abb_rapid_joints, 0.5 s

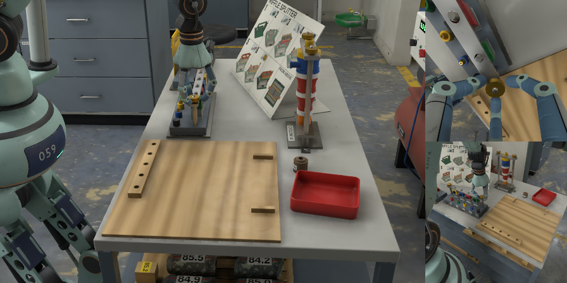R joints -33 25 113 -8 36 77, 363 243 120, 0 0 -100, 78 -63 0, 35, tips 0 -25 146, 21 13 146, -22 12 146. Torso joints 270. Base. Camera 861 -841 634, -34 81 -48, 93 37 -3
MoveAbsJ [-32.5,25.1,112.7,-7.7,35.8,77.3], vmax, fine, tool0;
g_MoveTo 34.5;
Set_thumb [0.0,-25.3,146.5];
Set_index [21.2,13.1,146.2];
Set_middle [-22.4,12.2,146.5];
Set_torso [270.1];
Set_base [0.0,0.0,0.0];

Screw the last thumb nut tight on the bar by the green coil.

MoveAbsJ [-32.4,25.2,112.6,-7.5,36.1,12.9], vmax, fine, tool0;
g_MoveTo 36.3;
Set_thumb [0.0,-26.2,146.5];
Set_index [23.2,13.1,146.1];
Set_middle [-22.7,13.4,146.7];
Set_base [-0.1,-0.1,0.0];
